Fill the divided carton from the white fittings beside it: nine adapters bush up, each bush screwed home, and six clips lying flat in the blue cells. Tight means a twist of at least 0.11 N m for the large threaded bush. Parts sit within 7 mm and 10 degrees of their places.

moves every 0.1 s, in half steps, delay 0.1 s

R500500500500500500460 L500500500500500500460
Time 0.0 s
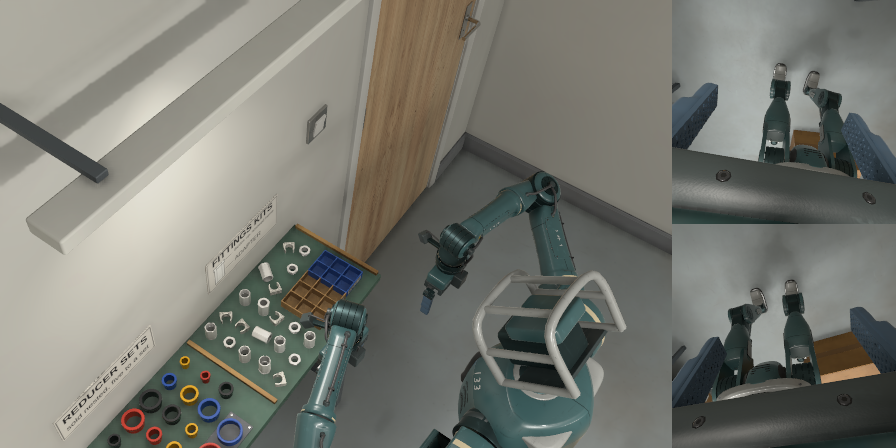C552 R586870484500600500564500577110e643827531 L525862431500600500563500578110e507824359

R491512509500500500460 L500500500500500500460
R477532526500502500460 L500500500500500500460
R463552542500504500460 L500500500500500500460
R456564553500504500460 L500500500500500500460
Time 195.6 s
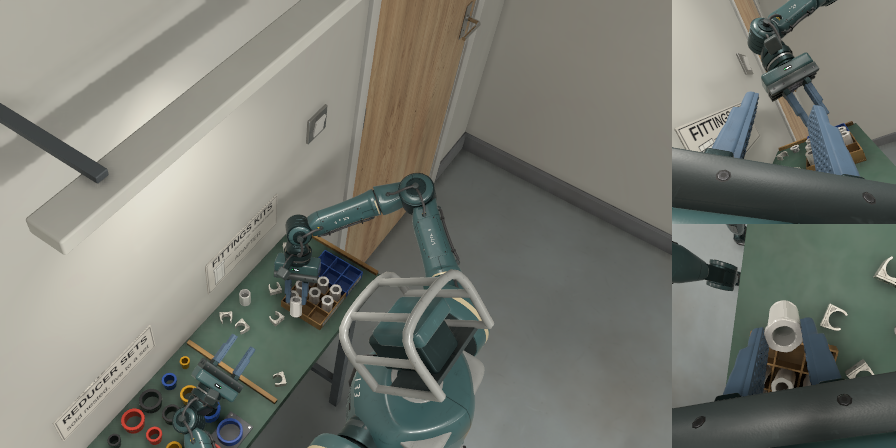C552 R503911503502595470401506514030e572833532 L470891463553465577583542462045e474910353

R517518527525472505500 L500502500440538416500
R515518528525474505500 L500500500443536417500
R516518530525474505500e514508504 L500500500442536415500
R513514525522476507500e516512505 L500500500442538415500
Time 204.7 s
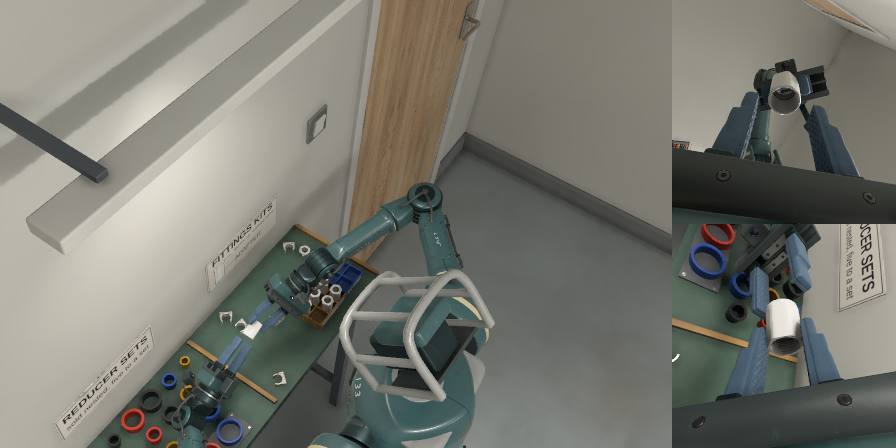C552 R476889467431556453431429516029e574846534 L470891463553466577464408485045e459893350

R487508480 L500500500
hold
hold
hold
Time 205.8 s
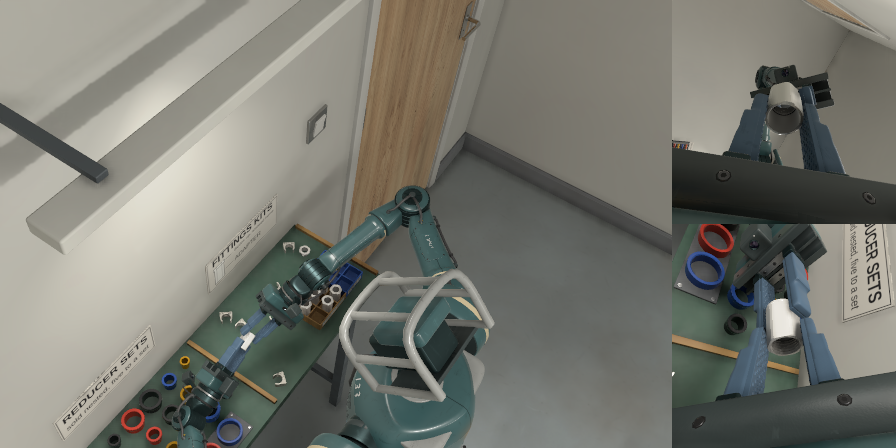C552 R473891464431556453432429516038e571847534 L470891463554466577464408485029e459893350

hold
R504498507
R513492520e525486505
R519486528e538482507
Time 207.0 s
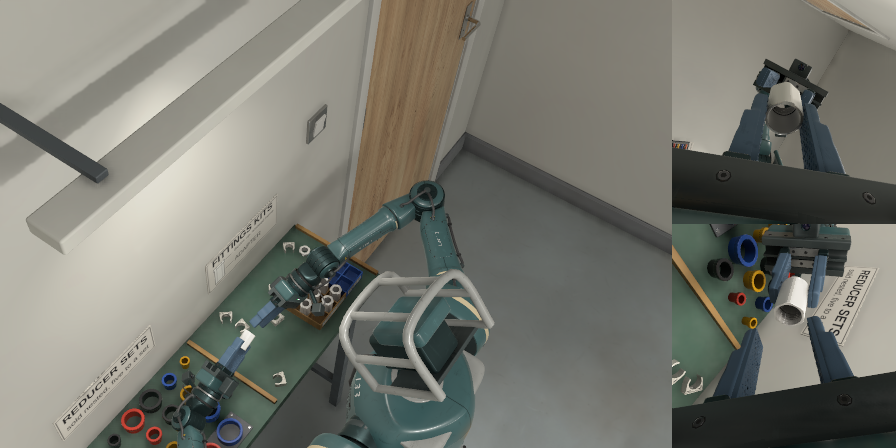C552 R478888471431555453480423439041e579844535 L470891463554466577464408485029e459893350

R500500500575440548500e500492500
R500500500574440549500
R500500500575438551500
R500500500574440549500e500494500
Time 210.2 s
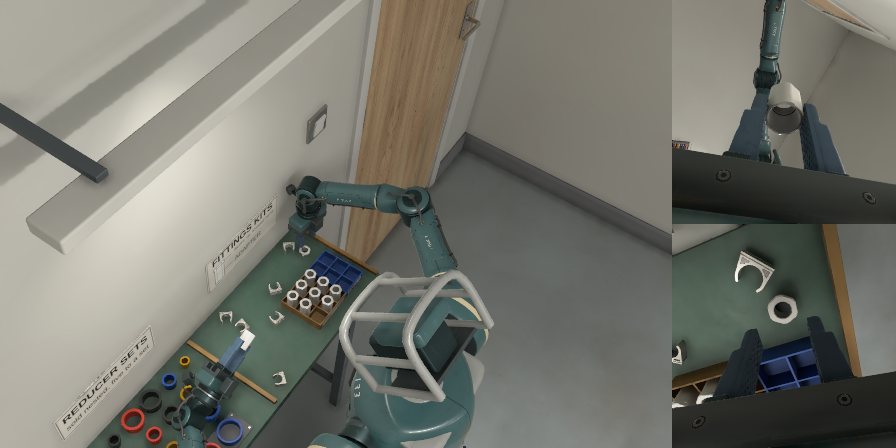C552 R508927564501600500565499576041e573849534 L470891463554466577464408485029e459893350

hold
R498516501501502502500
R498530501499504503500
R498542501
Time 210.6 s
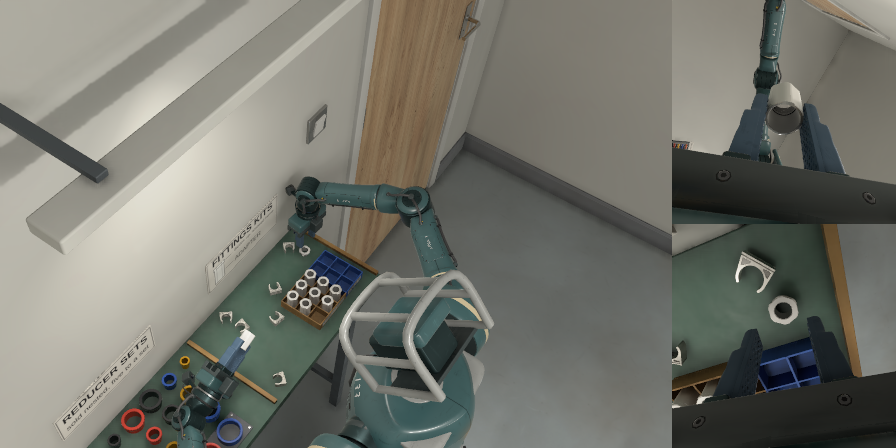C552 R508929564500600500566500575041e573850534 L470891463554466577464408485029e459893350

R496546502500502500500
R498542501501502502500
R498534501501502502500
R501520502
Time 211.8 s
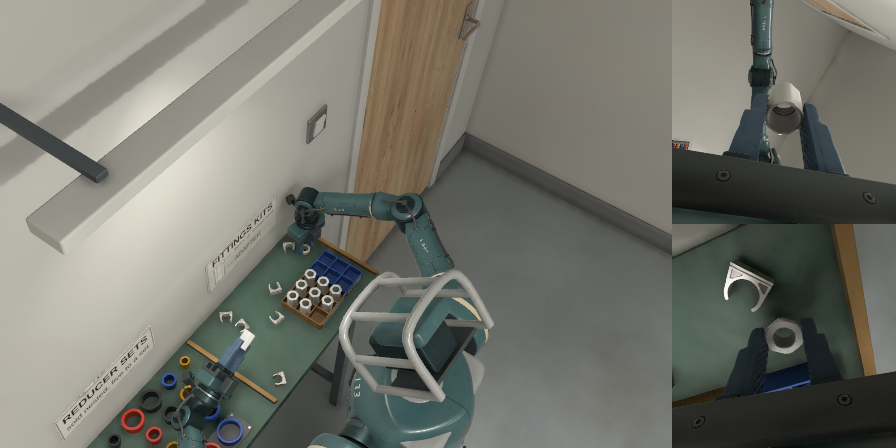C552 R507934564499600499567501574030e572852534 L470891463554466577464408485029e459893350

R481426438481500512500
R474440416474500516500
R470454405470500520500
R467460400467500522500e526494502
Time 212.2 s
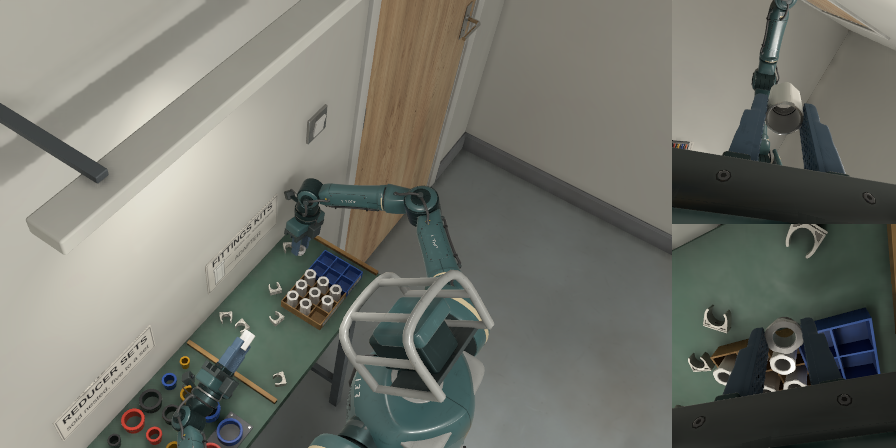C552 R502920547487597482566522572030e580849535 L470891463554466577464408485029e459893350

R467462400467498522500
R467460400468498521500
R470460400468500521500
R470458400468500521500
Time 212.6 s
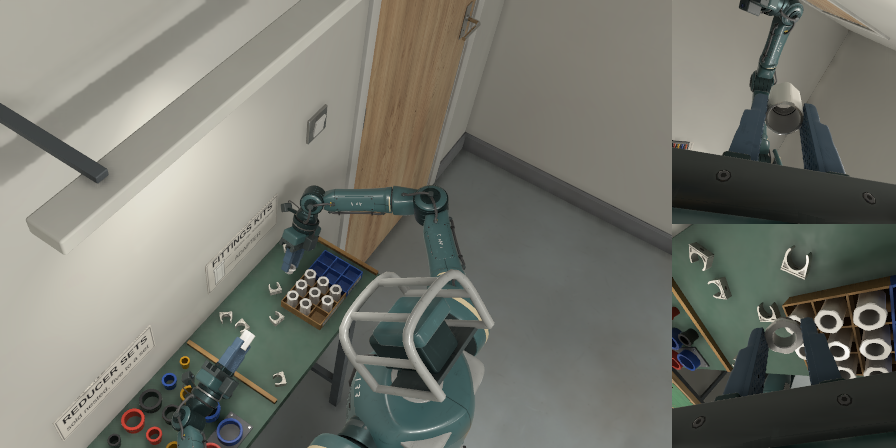C552 R495911525472587460560549563030e584849535 L470891463554466577464408485029e459893350

R468458401468500521500
R469458403468500521500e507510501
R469456403467500522500e504510500
R469456403467500524500
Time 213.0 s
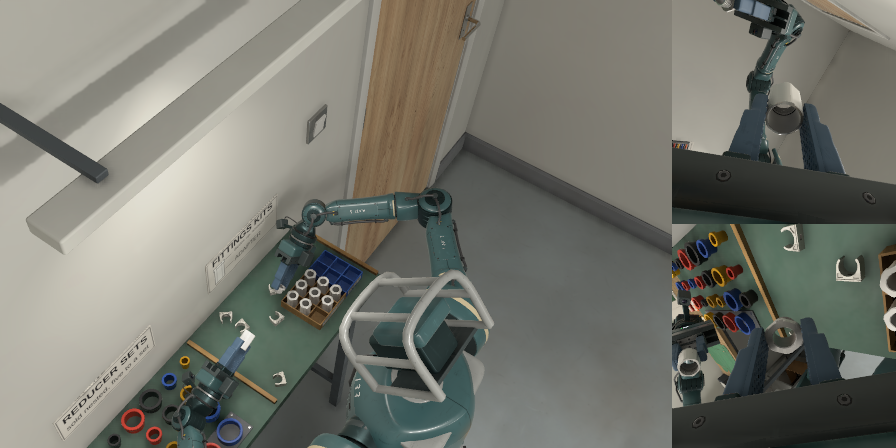C552 R489902503459569441550572549030e586851536 L470891463554466577464408485029e459893350

R471456402469498523500
R471454402468498521500
R471456407470500520500
R475460418474500518500e485526497
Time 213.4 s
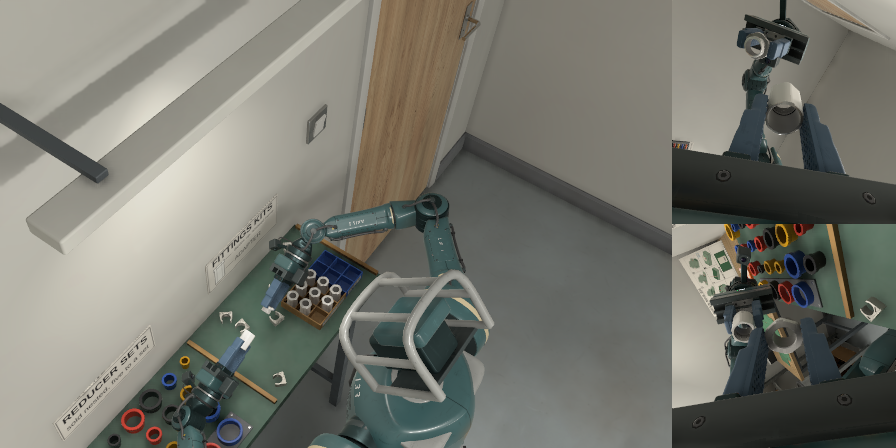C552 R482892482450546427537588530030e584857535 L470891463554466577464408485029e459893350

R481468433477500517500e485520497
R488482461487500509500
hold
R500498500
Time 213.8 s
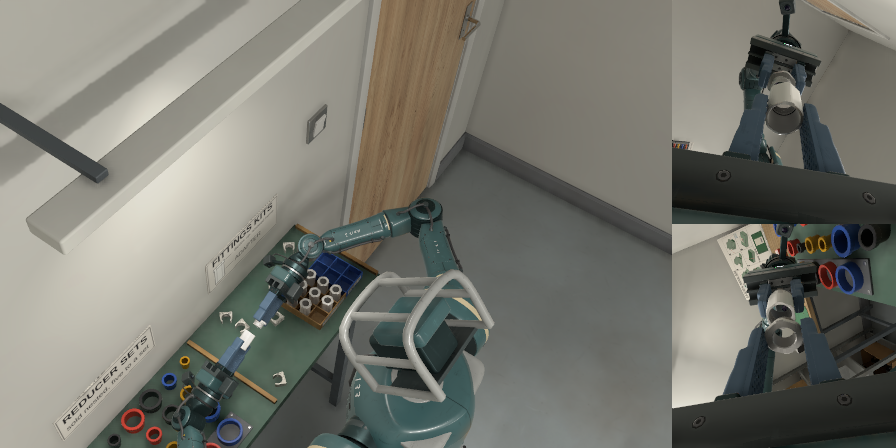C552 R480887473447534423530593520030e581860535 L470891463554466577464408485029e459893350

hold
R500500500
R493502495498500501500
R486506487
R484508483
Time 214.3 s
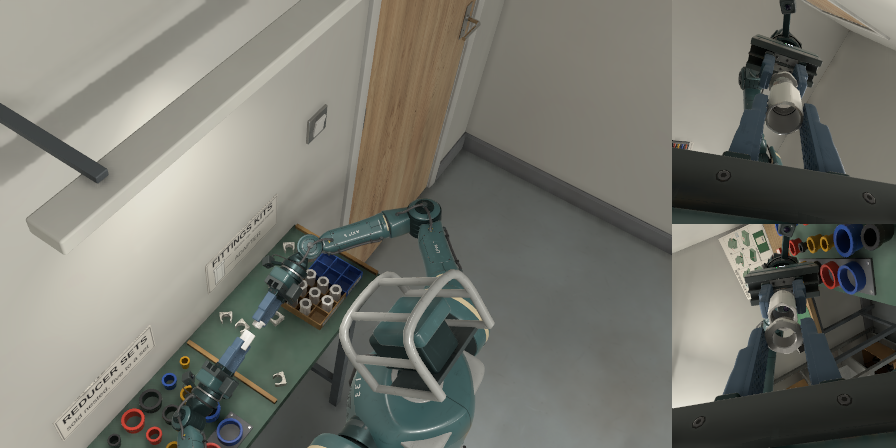C552 R478888471447533422530593520030e579860534 L470891463554466577464408485029e459893350

R485508485
R489506488
R492506489
R495504491
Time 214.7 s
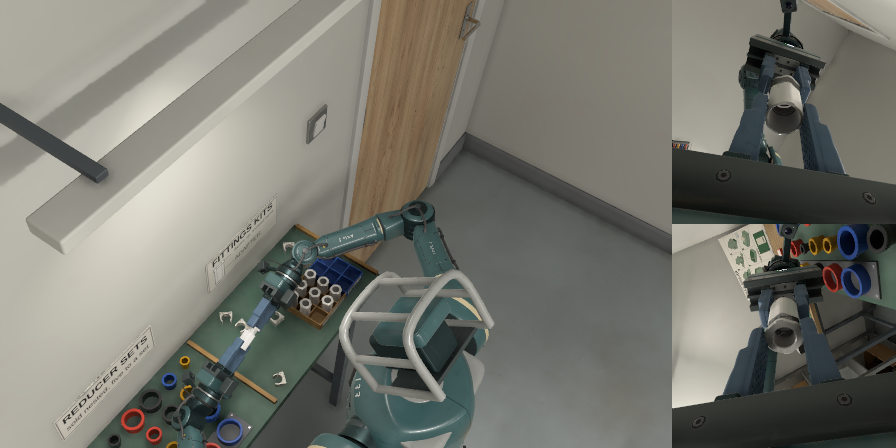C552 R475889468446533422530593520030e576861534 L470891463553466577464408485029e459893350

R497502495499500498500 L500500500504498503500
R498502496493504490500 L501498502518490525500
R499500498484510479500 L502498504535478549500
R501500497476516463500 L504498503549470567500
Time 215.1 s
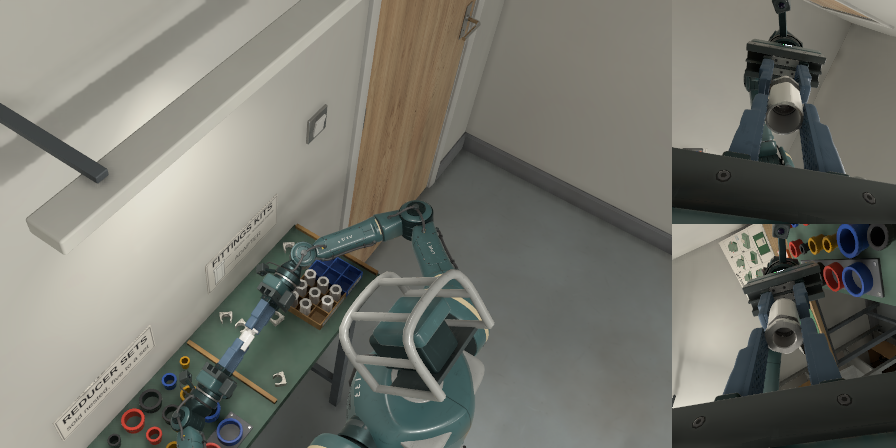C552 R475889468446533423537592513030e576861534 L470892463553466577483406471029e460894349

R500500496467520450500 L504498503557466578500e526536502
R500500496462524445500e494478501 L501498502560464584500
R501502497462524445500 L502498504561462585500
R501500497462524445500e494476501 L502498504559462586500
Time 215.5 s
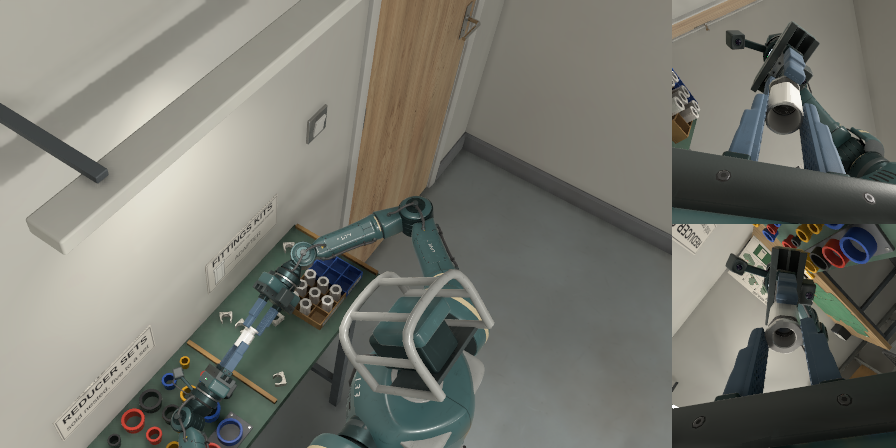C552 R475889468446534423569570483030e575856534 L470891463554465577547436439029e466901350

R500502496459524445500 L502500504559462586500
R500500496461524444500 L501498502562462587500
R500500496462522445500e488470499 L501498502561462585500
R501500497461522444500 L502498504561462585500
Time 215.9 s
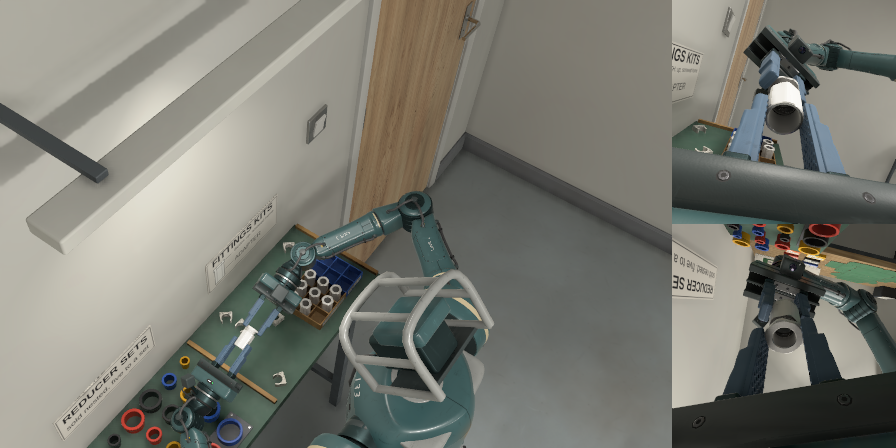C552 R475890468446533423584529453030e574851534 L470891463554466577584508446029e471907352

R501500497461522444500 L502498504559464586500
R500500496462522445500 L501498502559464586500
R500500496461524444500 L503498501561464585500
R501500497461524444500 L503500501561464585500
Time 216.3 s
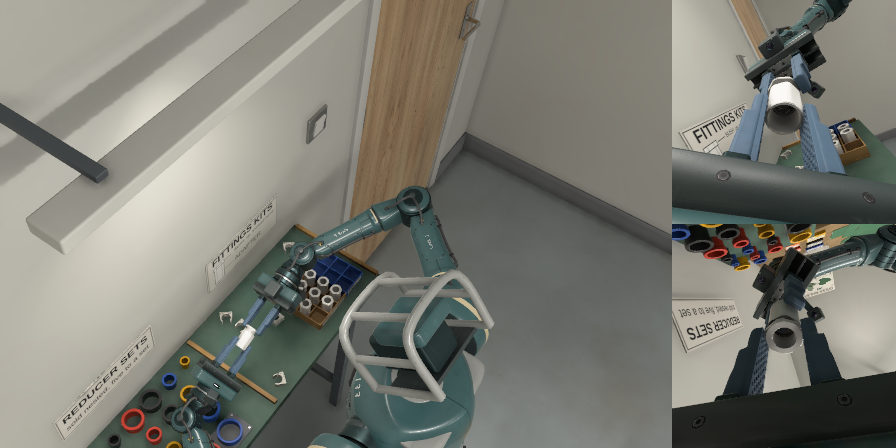C552 R475890468446534423575479438030e572847534 L469891463554466577565574487029e477913355

R501500497461522444500 L504498503561462585500
R501500497462522445500e488472495 L501498502561462585500
R500500496462524445500 L501498502559464586500
R498500496462524445500 L501498502558464585500e534518525
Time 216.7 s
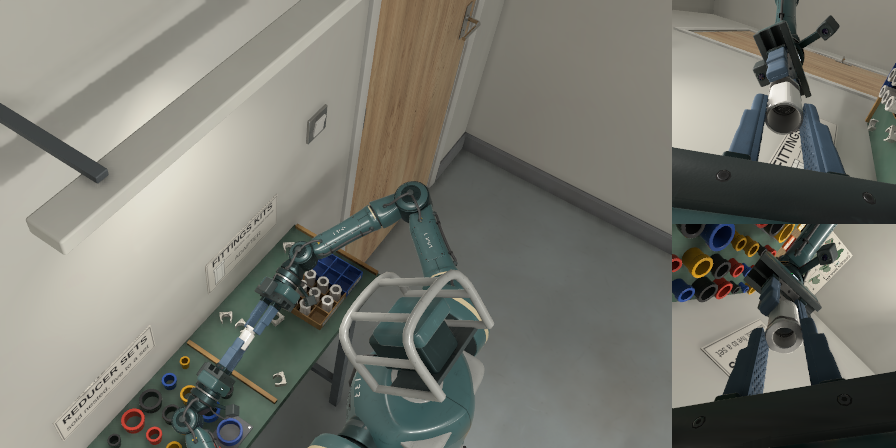C552 R475890468446534423546435439030e571842533 L470891463554467577504593537029e483917359

R499500498462524445500 L503500501560462584500
R499500498462524445500 L504500503561462585500
R499500498464524444500 L501500502558462585500
R499500498464524444500 L501500502558464585500
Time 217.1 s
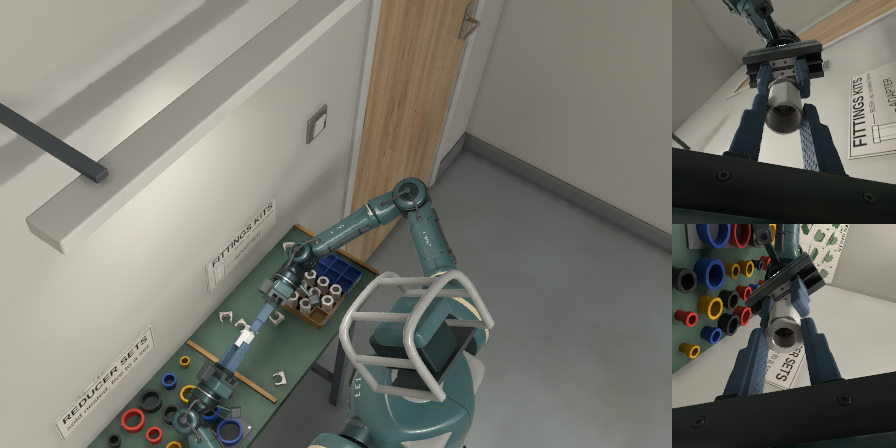C552 R475890468446534423503409458030e569837532 L470891463553466578440550563029e490921364

R499500498462524445500e485470490 L501500502559464586500
R499500498462524445500 L501500502559462586500
R499498498464522444500e490484494 L501500502560462584500
R499498498464522444500 L501500502560464584500
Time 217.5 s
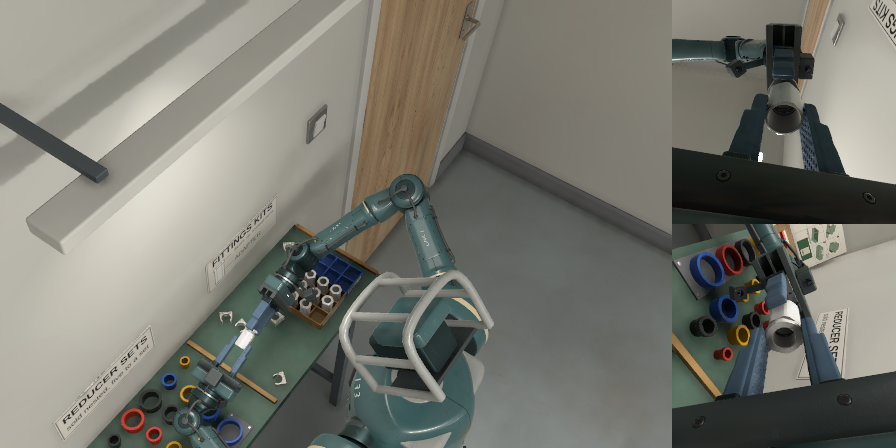C552 R475890467446534423460409488030e566832531 L470891463553466578415475547029e495923369

R500500500462524445500e497500499 L501500502558464585500
R499500498460524446500 L501502502559462586500
R499500498464522449500e500500500 L501500502558464585500
R499498498471518459500 L499500503553468574500
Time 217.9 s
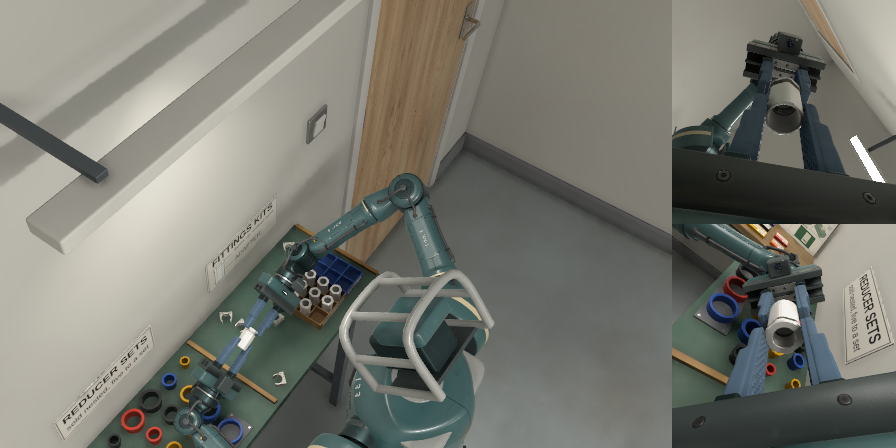C552 R475890467446534423428434521030e566832530 L470891463553466577445416501029e499923374

R499498498480512470500e500500500 L499500503542474559500
R499498498490506485500 L501500502525484534500
L501500502507494512500
hold
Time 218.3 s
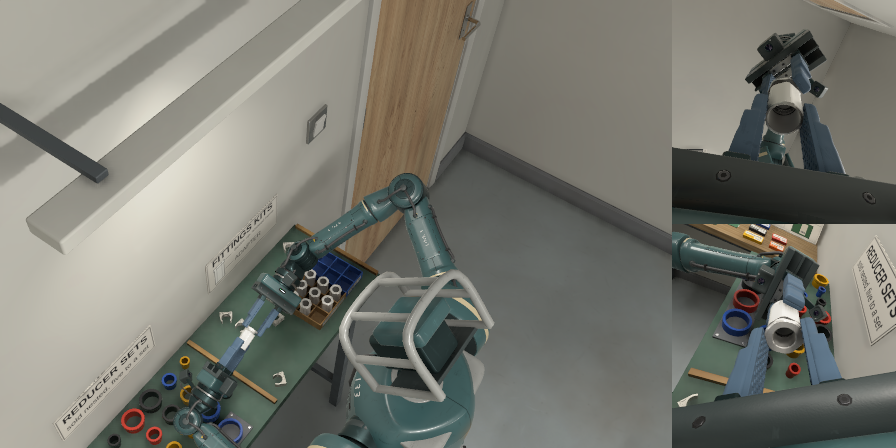C552 R475890467446535423421447531030e566832530 L470891463554466577472407478029e500923376

L501500502500500500500
hold
hold
R499500498498500501512
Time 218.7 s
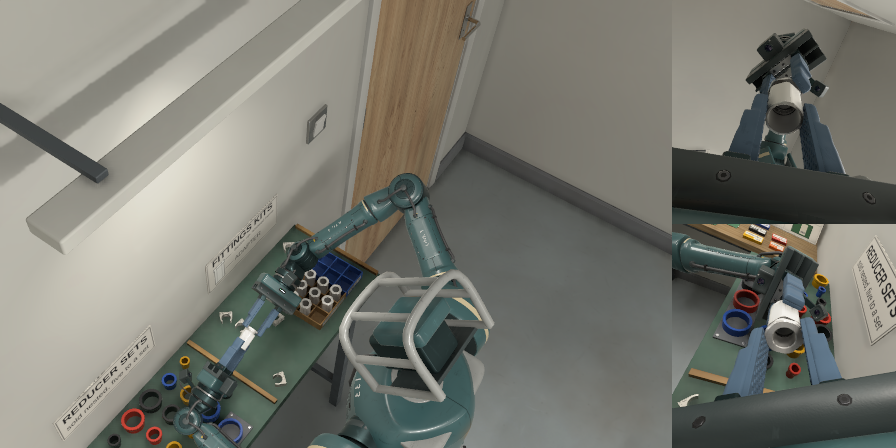C552 R475890467446535423421447531030e566832530 L470891463554465577473407477029e500923376

hold
hold
R500500500
R500500500504498503510 L499500498497502495500
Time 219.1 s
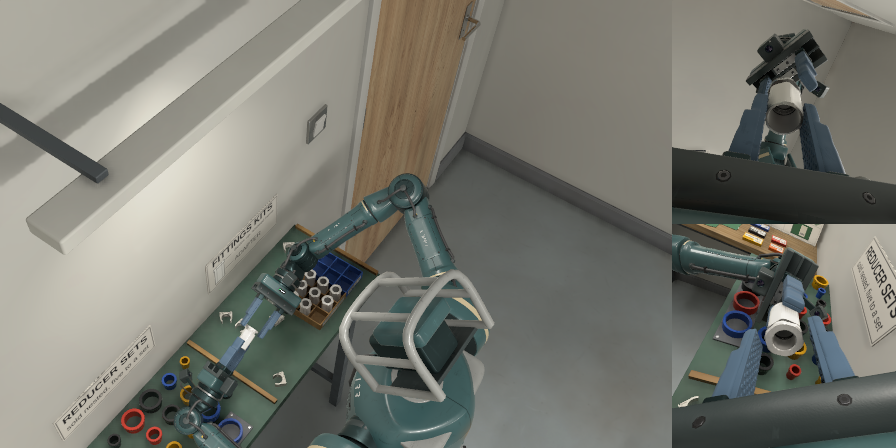C552 R475889467446534423421447532042e566832530 L470891463554466577473407477029e500923376

R501500502513492516500 L499500498482510475500
R501500502521486532500 L500500500467520454500e496500493
R501502502535478554500 L500500500454528434500
R499502503549470571500 L500500500445534421500
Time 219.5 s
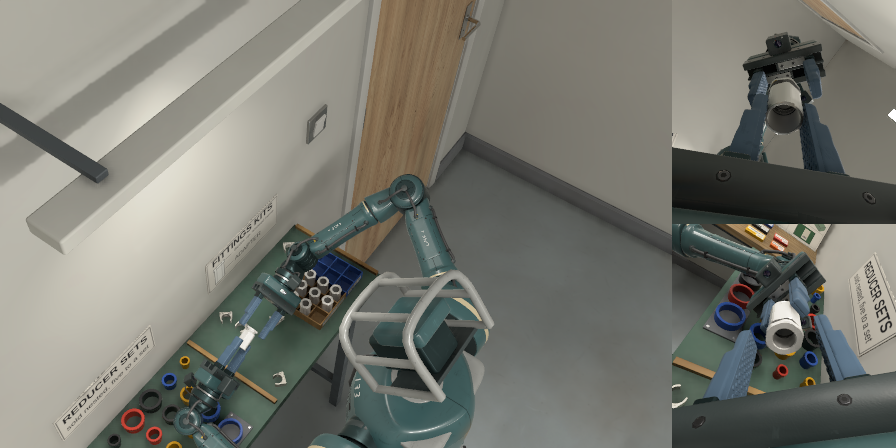C552 R475890467446534423434426513052e568835532 L470891463553466577442418504029e499923374

R499502503555466578500 L500500500442536415500
R498500501555466578500e510524506 L500500500442536415500
R500500500555466578500 L500500500440536416500
R500500500555466579500 L498498501440536416500
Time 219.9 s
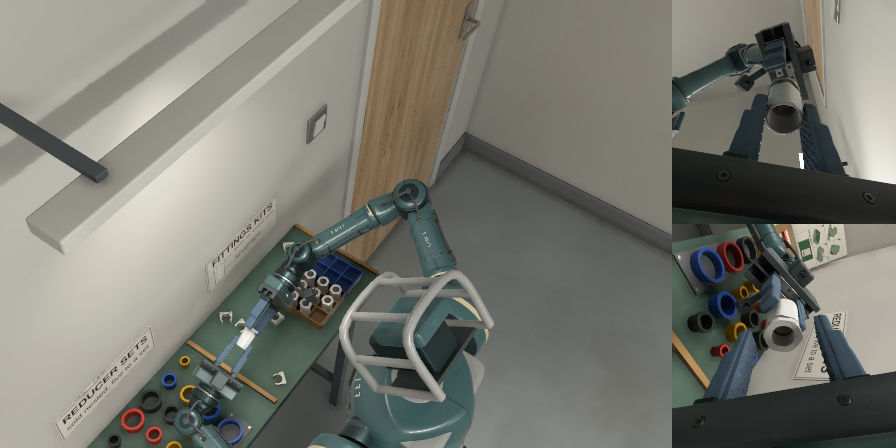C552 R475890468446534423489406466052e570842533 L470891463553466578415478548029e495923369

R501502502555466579500 L498498501441538414500
R499502503555466578500 L500500500441536414500
R500500500555464579500 L499502498439536415500e481490481
R500500500555464579500 L499500498442536415500
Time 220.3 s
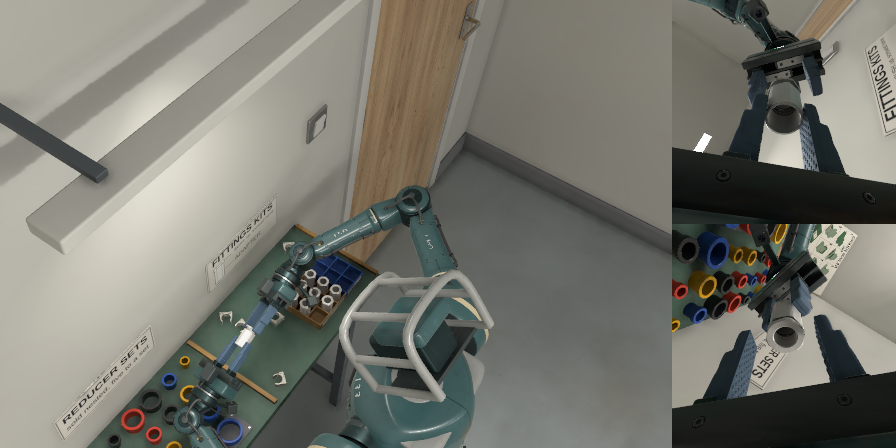C552 R475890468446534423551441438052e573849534 L470891463553467578442553562029e490921364

R501502502555466579500 L500500500442538415500
R500502500553466578500e507528501 L500500500440538416500
R500500500553464578500 L500500500440536416500
R500500500555464578500 L500500500440536416500
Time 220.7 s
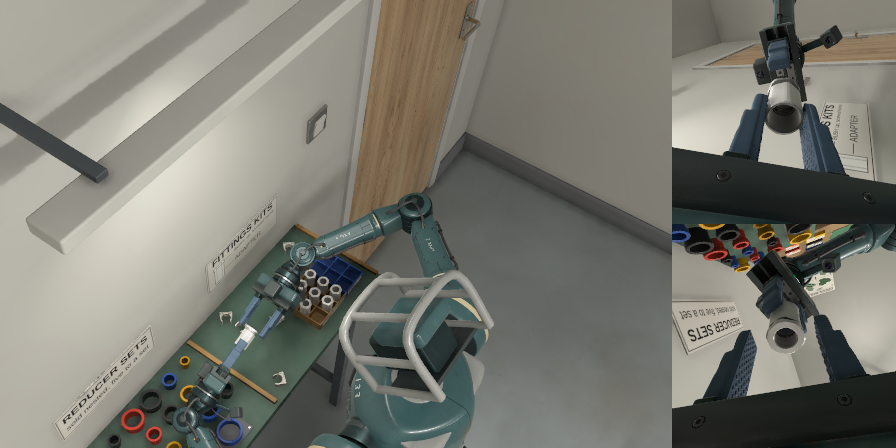C552 R475890468446533422584509446052e574856534 L470891463554467577507593535029e484918359

R500500500555466578500 L500500500442536415500
R500500500551468575500 L500502500443536417500
R500500500541474560500 L500502500448532428500
R500500500529482541500 L500500500458526443500
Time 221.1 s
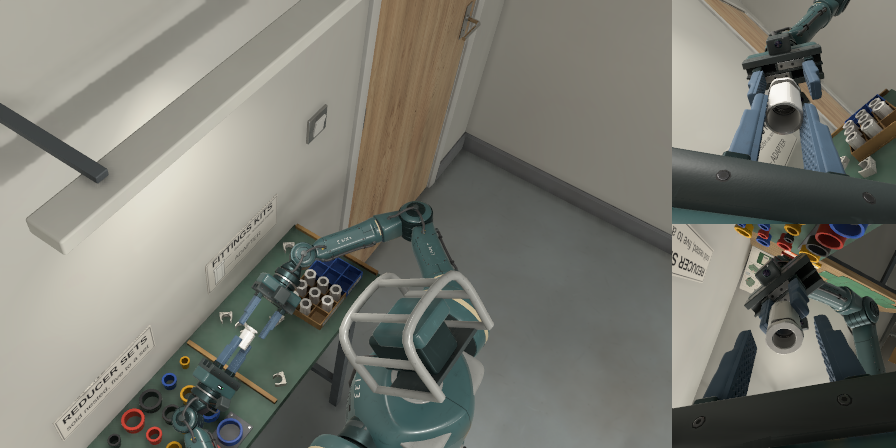C552 R475890468446533423571567479052e576863534 L470891463554466577564576488029e478914355

R502500499516490521500 L500500500476514467500
L500500500492504489500
hold
R498500501500500500473
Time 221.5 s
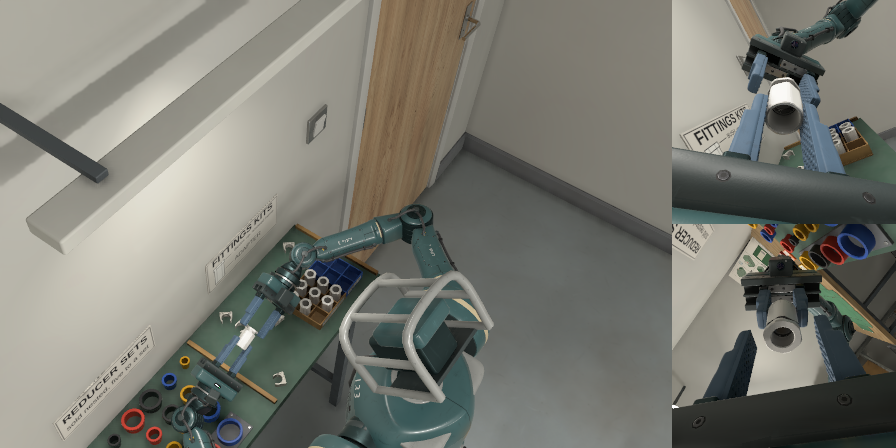C552 R475890468447534422565575487052e576864534 L470891463554467577574563476029e476913354

hold
hold
hold
hold
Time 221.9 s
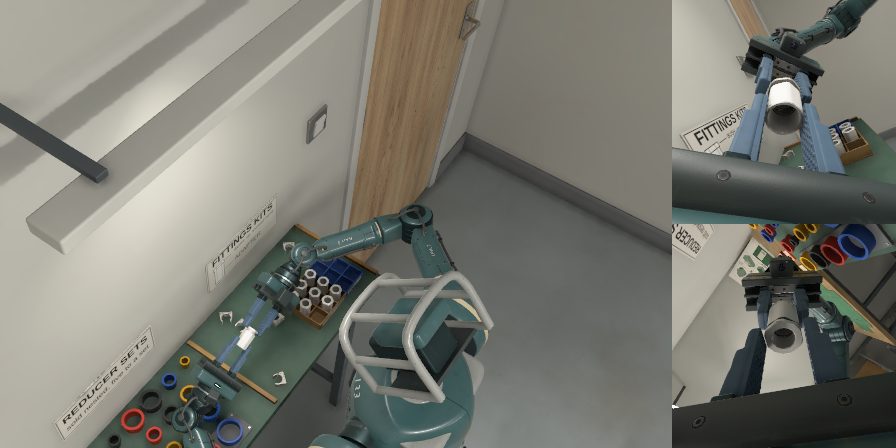C552 R475890468446534422565575487031e576864533 L470891463554467577574563476029e476913354

hold
R502500499498502496500 L500500500505498504500
R502500499482512475500e498484501 L500500500518490525500
R500500500465522451500 L500500500533480546500
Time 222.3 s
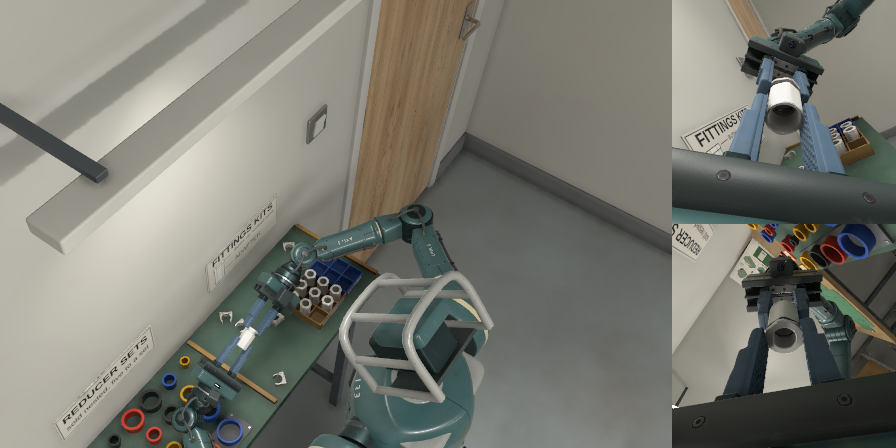C552 R475890468446534423570569481030e576863534 L470891463554467577569570482029e477913355

R499500498453530432500 L498500501548470565500
R499500498445534421500 L500500500555464578500
R500498500442536415500e492466502 L500498500557462583500
R500500500442538415500 L500500500558464585500e533522523
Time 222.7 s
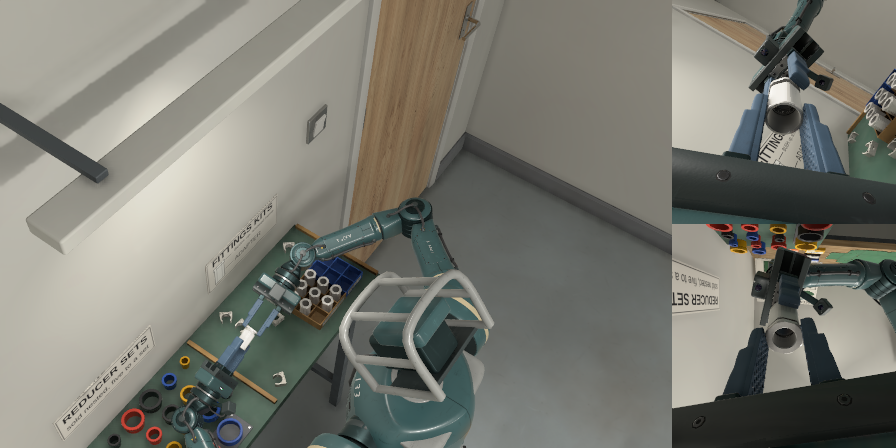C552 R475890468447533422584507446030e574857534 L470891463553466578520594527029e483916358

R498500501442538415500e489458501 L500500500559464586500
R498500501442538415500 L501500502560464584500
R498498501444538416500 L500500500560464584500
R497500499444538416500 L502500499560464584500
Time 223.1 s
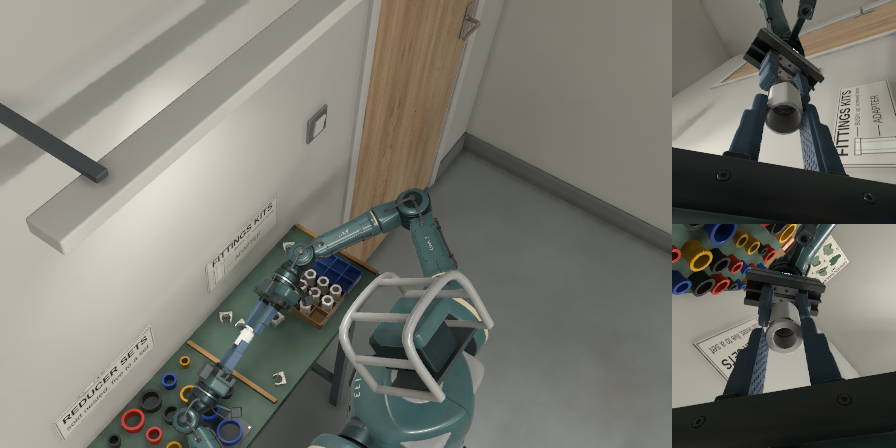C552 R475890467447534422547435440030e572849534 L470891463554466577453564561029e489921364

R496500502442538415500 L502500499558462585500
R496500502442538415500 L503500501558462585500
R498500501444538414500e485456492 L503500501559464586500
R498500501444538414500 L504500498559466586500
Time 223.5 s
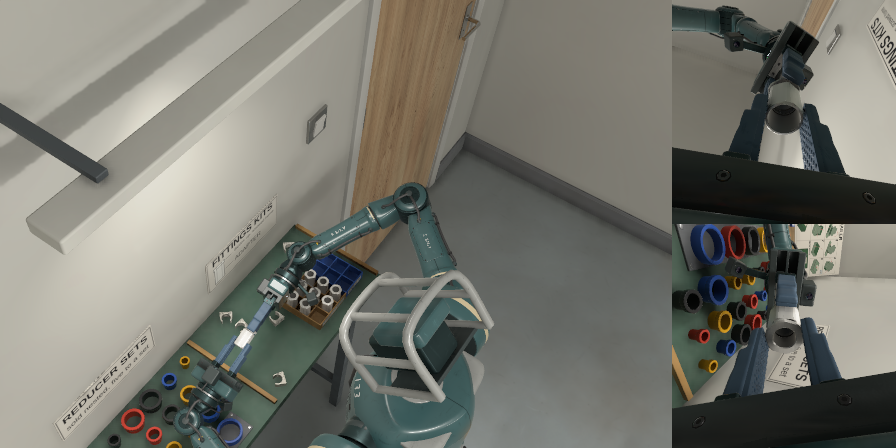C552 R475890467447533422480406473030e570842533 L470891463552466578416493554029e494923368

R498502501444538414500 L502500499559466586500
R498502501444538414500 L502500499559464586500
R498500501442538415500 L502498499560464584500
R498500501443536417500 L502498499559466582500
